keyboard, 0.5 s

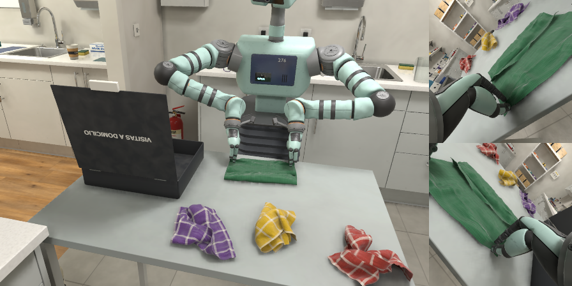R 80 585 1092, 0 100 1, -10 1 -99, 0, tips 13 32 105, 13 47 106, 5 36 62. L 289 586 1066, 0 100 0, 10 0 99, 0, tips 13 -29 104, 13 -48 106, 5 -36 62. Base. Camera 598, 0 43 90, 100 -1 0

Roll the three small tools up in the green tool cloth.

R> s3 thumb 1 9 -3 index 0 -6 -3 L> r1 s4 x1 thumb 0 -5 0 index 1 7 -2
